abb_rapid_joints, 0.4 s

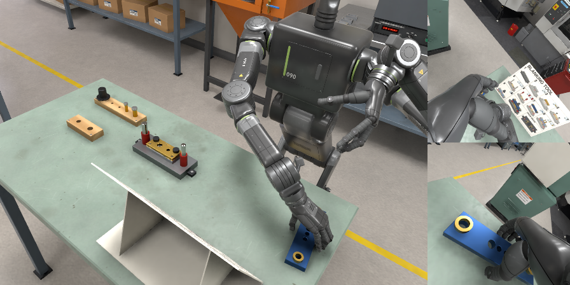R joints 72 -18 -85 42 97 -57 -48, 437 253 16, 0 0 -100, -16 99 0, 69, tips 15 4 124, 21 88 126, 4 88 125, -12 89 122, -27 91 109. L joints 69 59 -25 138 68 -103 145, 405 216 369, 57 -68 -47, -55 -73 40, 96, tips 15 12 123, 21 -106 124, 4 -106 125, -13 -107 122, -28 -104 102. Torso joints 346. Base. Camera 1087 369 816, -63 -45 -63, -61 79 5
T_ROB_R: MoveAbsJ [71.8,-18.2,-84.9,41.8,96.9,-56.6,-48.1], vmax, fine, tool0;
T_ROB_R: g_MoveTo 69.0;
T_ROB_R: Set_thumb [14.8,4.4,124.2];
T_ROB_R: Set_index [20.6,88.2,125.7];
T_ROB_R: Set_middle [3.7,88.5,125.4];
T_ROB_R: Set_ring [-12.4,89.2,121.7];
T_ROB_R: Set_little [-27.4,91.1,108.5];
T_ROB_L: MoveAbsJ [68.9,58.7,-25.2,138.4,68.3,-103.4,144.6], vmax, fine, tool0;
T_ROB_L: g_MoveTo 96.0;
T_ROB_L: Set_thumb [15.0,12.0,123.1];
T_ROB_L: Set_index [21.1,-105.6,124.2];
T_ROB_L: Set_middle [4.0,-106.2,125.3];
T_ROB_L: Set_ring [-12.6,-106.9,121.5];
T_ROB_L: Set_little [-28.2,-104.4,102.2];
Set_torso [346.0];
Set_base [0.0,0.0,0.0];

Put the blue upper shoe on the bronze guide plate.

T_ROB_R: MoveAbsJ [71.8,-18.2,-84.9,41.9,96.8,-56.5,-48.1], vmax, fine, tool0;
T_ROB_R: g_MoveTo 57.7;
T_ROB_R: Set_thumb [14.8,11.7,124.2];
T_ROB_R: Set_index [20.6,85.2,125.7];
T_ROB_R: Set_middle [3.7,82.0,125.4];
T_ROB_R: Set_ring [-12.4,83.2,121.7];
T_ROB_R: Set_little [-27.3,84.1,109.5];
Set_base [0.0,-0.1,0.0];
